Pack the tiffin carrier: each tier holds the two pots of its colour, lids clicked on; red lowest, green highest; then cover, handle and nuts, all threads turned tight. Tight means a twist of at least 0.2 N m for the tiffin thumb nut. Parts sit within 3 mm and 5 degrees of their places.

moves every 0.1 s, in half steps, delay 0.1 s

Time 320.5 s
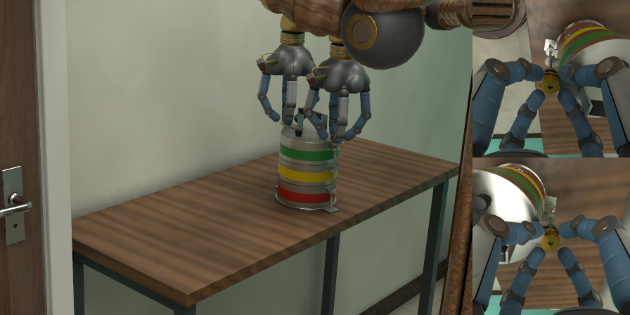C519 R535630722500600501492499600034t500473678i527500677m500526678r474500678e634564754 L562630687500600500400500492034t500527678i526499677m500474678r474500677e482525630

Rt500505500i496500500m500496500r505500500 Lt500492496i487500494m500513494r513500494
Rt500504500i495500500m500495500r506500500 L502498496t500498500i498500500m500502500r502500500
Rt500505497i494500496m500493496r507500496 Lt500497501i501500501r502500501
Rt500511494i485500492m500484492r514500492 Lt500503501m501498501r496500502
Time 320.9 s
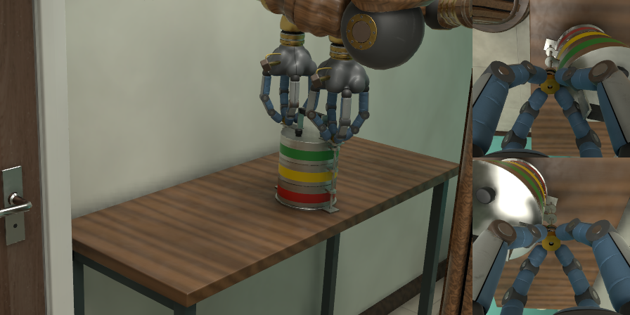C519 R535630722500600500486500599023t500479679i522500679m500521679r478500679e634564754 L562630687500600500401500486022t500520677i521500677m499479677r480500676e482525630

Rt500511493i485500491m500484490r514500491 Lt500491495i486500493m500515493r513500493
Rt500510494m500486492r512500493 Lt500482489i472500484m500528483r527500484
Rt500512494i484500492m500484491r514500492 Lt500477487i466500478m500534478r532500479
Rt500514492i482500489m500481489r517500490 Lt500479487
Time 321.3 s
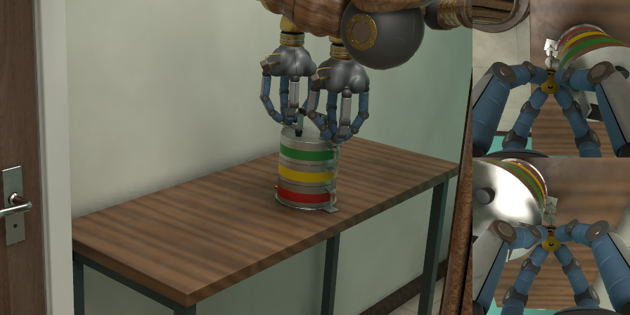C519 R535630722500600500486500599019t500481678i519500677m500519678r481500677e634565754 L562630687500600500401500487019t500518677i520500677m500480677r482500676e482525630

R500498498500506500500t500515491i480500488m500479487r519499489 L500498496500506500500
R500498498500512500500e498498500 L500500498500514500500r530499480e500500500
R500498498500522500500t500517490i478501486m500477485r521499487 L500500498500524500500
R500498498500532500500t500519489i474501484m499474483r524499485 L500500498500532500500m502532478
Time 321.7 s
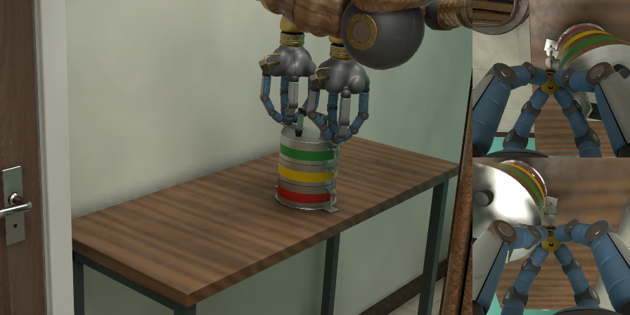C519 R535630722500600500491500600018t500481678i519499677m500519678r481501677e634564754 L562631687500600500400500491018t500518677i519500677m499481677r482501676e482525630

R500498498500538500500t500519488i474501483m499473482r525499484 L500500498500538500500
R500498498502540500500 L500500498502540500500e496504498
R500498498502540500500 L500500496502538500500
R500498498500538500500t500520488i474502483e500504500 L500500496500536500500
